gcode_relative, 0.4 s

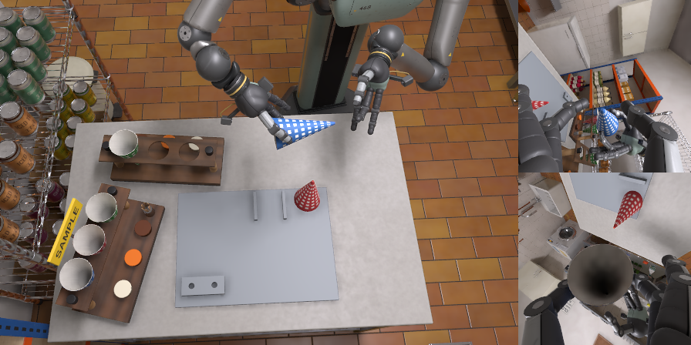R 499 -390 333, 50 60 -62, -83 11 -55, 60, tips 0 -44 145, 23 86 140, 0 34 146, -23 87 141. L 493 -204 353, 80 -61 1, -18 -22 96, 47, tips 0 33 145, 23 -102 129, 0 -31 146, -23 -102 129. Base. Camera 974 -561 1255, -38 9 -92, 21 98 1

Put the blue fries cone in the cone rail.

T1 G91 G1 X-10.5 Y-31.4 Z4.1 A-9.3 B0.5 C-0.2 S45.6
T2 G91 G1 X8.2 Y-10.3 Z-7.9 A6.0 B-0.6 C-2.2 S53.7
T2 M100 (thumb) 0.0 3.2 0.0
T2 M100 (middle) 0.0 -4.5 0.1
